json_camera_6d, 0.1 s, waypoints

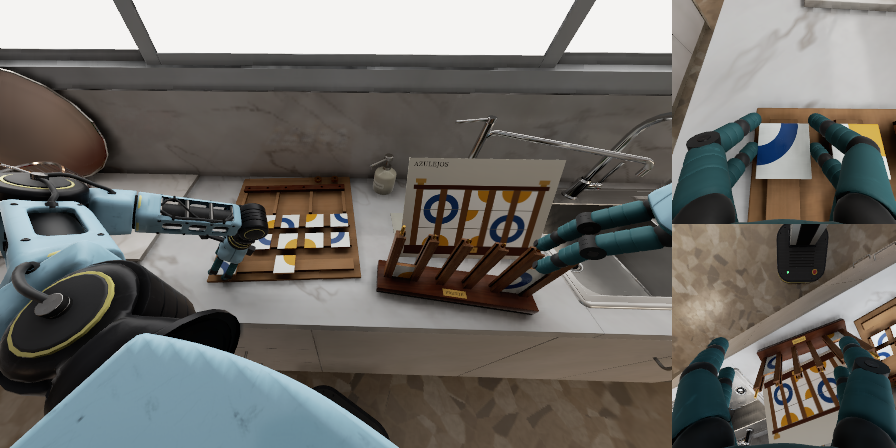R 307 60 247, 0 66 75, -85 -39 34, 112, tips 19 -66 131, 19 66 131, -19 66 131, -19 -66 131. L -330 113 657, -62 53 58, -3 -75 66, 48, tips 18 33 131, 19 -31 131, -19 -37 131, -19 36 132. Base. Head 32 49. Camera 1532, 0 -66 -75
{"right": {"position": [0.307, 0.060, 0.247], "rotation": [-0.522, 0.640, -0.563, -0.853, -0.392, 0.345], "gripper": 0.112, "thumb": [0.019, -0.066, 0.131], "index": [0.019, 0.066, 0.131], "middle": [-0.019, 0.066, 0.131], "ring": [-0.019, -0.066, 0.131]}, "left": {"position": [-0.330, 0.113, 0.657], "rotation": [-0.786, -0.387, -0.482, -0.033, -0.752, 0.658], "gripper": 0.048, "thumb": [0.018, 0.033, 0.131], "index": [0.019, -0.031, 0.131], "middle": [-0.019, -0.037, 0.131], "ring": [-0.019, 0.036, 0.132]}, "base": [0.000, 0.000, 0.000], "head": [0.550, 0.849]}

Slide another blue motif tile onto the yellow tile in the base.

{"right": {"position": [0.307, 0.060, 0.246], "rotation": [-0.522, 0.641, -0.563, -0.853, -0.393, 0.344], "gripper": 0.112, "thumb": [0.019, -0.066, 0.131], "index": [0.019, 0.066, 0.131], "middle": [-0.019, 0.066, 0.131], "ring": [-0.019, -0.066, 0.131]}, "left": {"position": [-0.330, 0.106, 0.648], "rotation": [-0.789, -0.380, -0.483, -0.038, -0.754, 0.656], "gripper": 0.050, "thumb": [0.018, 0.034, 0.131], "index": [0.019, -0.033, 0.131], "middle": [-0.019, -0.031, 0.131], "ring": [-0.019, 0.032, 0.131]}, "base": [0.000, 0.000, 0.000], "head": [0.542, 0.849]}
